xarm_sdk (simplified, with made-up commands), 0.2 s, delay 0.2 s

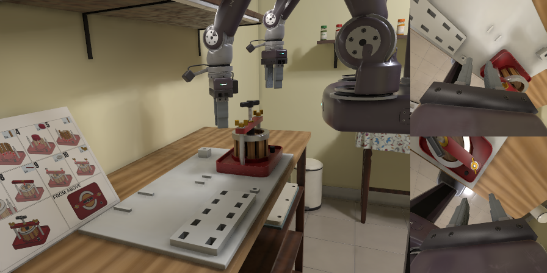R 342 -217 1119, 0 2 -100, 71 -70 -1, 46. L 405 144 1050, 0 0 -100, 53 -85 1, 30. Base. Camera 80 936 1222, 42 -88 -24, -91 -42 -5
right.set_servo_cartesian([342.4, -217.1, 1119.0, -179.5, -0.8, 45.6])
right.set_gripper_position(416)
left.set_servo_cartesian([404.5, 143.7, 1050.5, 179.6, -0.1, 32.3])
left.set_gripper_position(269)
base.move(0.0, 0.0, 0.0)

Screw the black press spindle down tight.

right.set_servo_cartesian([340.0, -225.3, 1118.0, -180.0, -0.4, 45.6])
left.set_servo_cartesian([404.7, 144.0, 1050.5, 179.6, -0.1, 32.3])
base.move(0.1, -0.1, 0.0)
